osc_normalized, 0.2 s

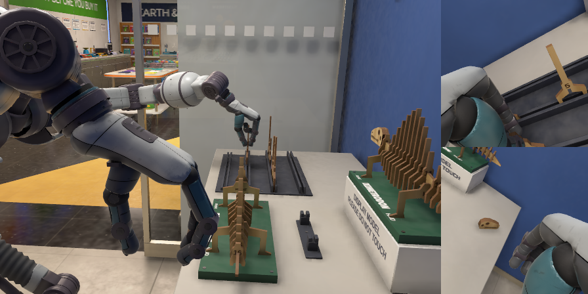R 652 -518 249, 0 -1 -100, 100 0 0, 50, tips 22 23 153, 30 93 155, 6 94 154. L 769 459 118, 6 1 -100, -98 -20 -6, 0, tips 21 -46 153, 25 -67 155, 9 -54 81. Base. Camera 754 -917 489, -6 96 -28, 100 7 1

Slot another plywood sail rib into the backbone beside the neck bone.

[0.000, 0.000, 0.000, 0.000, 0.000, 0.000, 0.16, 0.000, 0.000, 0.000, 0.000, 0.000, 0.000, 0.000, 0.000, 0.000, -0.008, -0.168, 0.125, -0.001, -0.003, -0.125, 1.00, 0.000, 0.000, 0.000, 0.000, 0.000, 0.000, 0.000, -0.008, -0.006, 0.000, 0.000, 0.000]
